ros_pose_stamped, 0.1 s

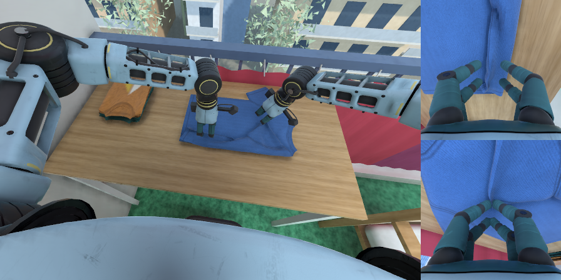R 551 -139 33, 20 17 -96, -67 74 0, 0, tips 18 -5 132, 19 9 133, -19 3 133, -19 -6 132. L 449 65 61, 0 0 -100, -100 0 0, 30, tips 19 23 131, 19 -23 131, -19 -23 131, -19 23 131. Base. Head 8 60. Camera 120 9 561, 49 7 -87, 14 -99 0
right_pose: {position: {x: 0.5509, y: -0.1388, z: 0.0328}, orientation: {x: -0.356, y: 0.925, z: 0.046, w: 0.125}}
right_gripper: {position: 0.0000}
right_thumb: {thumb_x: 0.0181, thumb_y: -0.0054, thumb_z: 0.1325}
right_index: {index_x: 0.0186, index_y: 0.0094, index_z: 0.1330}
right_middle: {middle_x: -0.0186, middle_y: 0.0035, middle_z: 0.1326}
right_ring: {ring_x: -0.0186, ring_y: -0.0058, ring_z: 0.1323}
left_pose: {position: {x: 0.4490, y: 0.0651, z: 0.0607}, orientation: {x: 0.708, y: -0.706, z: 0.000, w: 0.002}}
left_gripper: {position: 0.0304}
left_thumb: {thumb_x: 0.0186, thumb_y: 0.0233, thumb_z: 0.1307}
left_index: {index_x: 0.0186, index_y: -0.0233, index_z: 0.1309}
left_middle: {middle_x: -0.0186, middle_y: -0.0235, middle_z: 0.1308}
left_ring: {ring_x: -0.0186, ring_y: 0.0235, ring_z: 0.1311}
base: {forward: 0.0000, left: 0.0000, turn_left: 0.000}
head: {pan: 0.141, tilt: 1.048}

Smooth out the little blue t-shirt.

right_thumb: {thumb_x: 0.0183, thumb_y: 0.0240, thumb_z: 0.1129}
right_index: {index_x: 0.0186, index_y: -0.0323, index_z: 0.1012}
right_middle: {middle_x: -0.0186, middle_y: -0.0357, middle_z: 0.1000}
right_ring: {ring_x: -0.0186, ring_y: 0.0334, ring_z: 0.1016}
left_pose: {position: {x: 0.4509, y: 0.0720, z: 0.0603}, orientation: {x: 0.708, y: -0.706, z: 0.000, w: 0.002}}
left_gripper: {position: 0.0208}
left_thumb: {thumb_x: 0.0185, thumb_y: 0.0173, thumb_z: 0.1287}
left_index: {index_x: 0.0186, index_y: -0.0138, index_z: 0.1279}
left_middle: {middle_x: -0.0186, middle_y: -0.0140, middle_z: 0.1277}
left_ring: {ring_x: -0.0186, ring_y: 0.0135, ring_z: 0.1281}
base: {forward: -0.0001, left: -0.0001, turn_left: 0.000}
